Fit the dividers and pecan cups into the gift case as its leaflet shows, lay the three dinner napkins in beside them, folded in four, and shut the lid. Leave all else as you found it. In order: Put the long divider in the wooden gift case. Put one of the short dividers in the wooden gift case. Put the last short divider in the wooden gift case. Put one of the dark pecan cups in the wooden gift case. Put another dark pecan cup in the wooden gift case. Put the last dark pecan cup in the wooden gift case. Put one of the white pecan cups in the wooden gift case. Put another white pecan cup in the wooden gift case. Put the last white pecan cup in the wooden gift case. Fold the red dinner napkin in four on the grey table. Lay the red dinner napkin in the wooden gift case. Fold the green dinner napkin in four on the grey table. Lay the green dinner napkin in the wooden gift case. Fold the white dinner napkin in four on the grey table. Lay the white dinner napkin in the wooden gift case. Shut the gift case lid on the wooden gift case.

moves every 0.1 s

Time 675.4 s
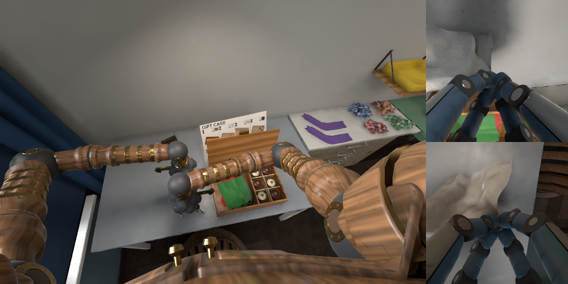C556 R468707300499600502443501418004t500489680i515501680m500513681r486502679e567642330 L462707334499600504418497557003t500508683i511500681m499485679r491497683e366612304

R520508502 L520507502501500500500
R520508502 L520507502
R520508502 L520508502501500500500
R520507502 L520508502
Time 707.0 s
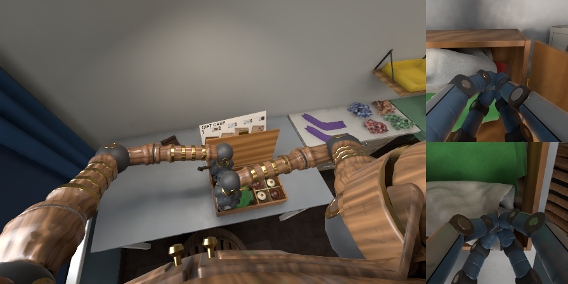C556 R513722309500600503443502418004t500489680i515501680m500513681r486501679e611624325 L507722343499600505418496557003t500507683i511499681m499485679r491497683e409627318

R507504500 L508504500
R508504500 L509504500
R508504500e508497496 L508504500
R508504500e508498495 L508504499
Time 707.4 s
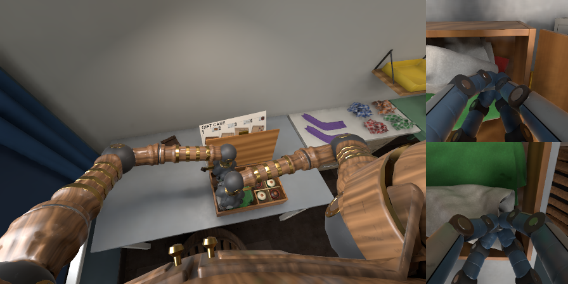C556 R516724310500600503443502418004t500489680i515501680m500513681r486501679e614622324 L510724343499600504418496557003t500507683i511499681m499485679r491497683e413628318

R508504500 L509504500
R508504501 L509503500
R508503501 L509503500
R508503500 L509503500
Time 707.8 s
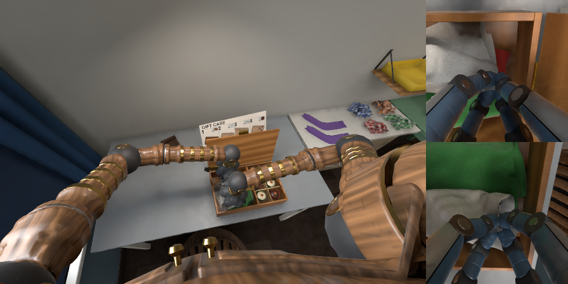C556 R520726311499600503443502418004t500489680i515501680m500513681r486501679e617621323 L515726344499600504418496557003t500507683i511499681m499485679r491497683e417629319

R509503500 L510503499
R509503500 L509502500
R508503500 L508502500
R507502500 L508502500
